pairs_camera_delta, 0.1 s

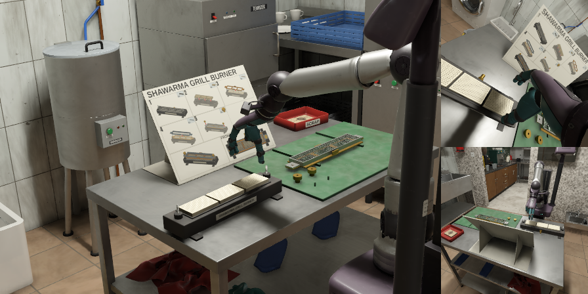R 72 20 1652, 4 93 36, -69 -23 69, 87, tips 15 -5 124, 23 97 126, 6 98 125, -10 40 66, -21 39 59. Base. Camera 751, -5 -93 -36

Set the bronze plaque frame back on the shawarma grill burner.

position x=+54 y=-23 z=+51 rotation rx=+0.1 ry=+0.2 rz=+0.0 grip=-1 thumb thumb_x=+0 thumb_y=+0 thumb_z=+0 index index_x=+0 index_y=+0 index_z=+0 middle middle_x=+0 middle_y=+0 middle_z=+0 ring ring_x=+0 ring_y=-1 ring_z=+0 little little_x=+0 little_y=+0 little_z=+0 | base forward=+0 left=+0 turn_left=+0.0
